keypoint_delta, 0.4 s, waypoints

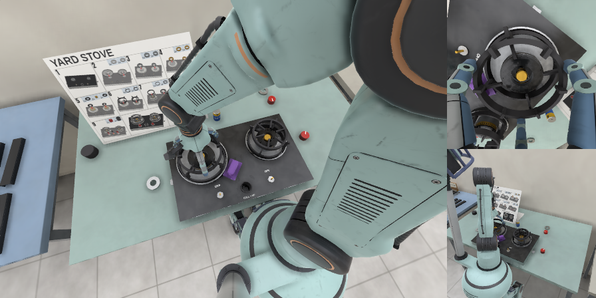R -84 525 230, 0 100 0, -30 0 95, 142, tips 0 -85 145, 71 39 146, -71 40 146. Base. Head -17 66. Camera 664, 0 91 41, 100 0 0

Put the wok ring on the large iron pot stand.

R499502503497500506502501490t500537506i452468501m544475504 B500500500 E499499
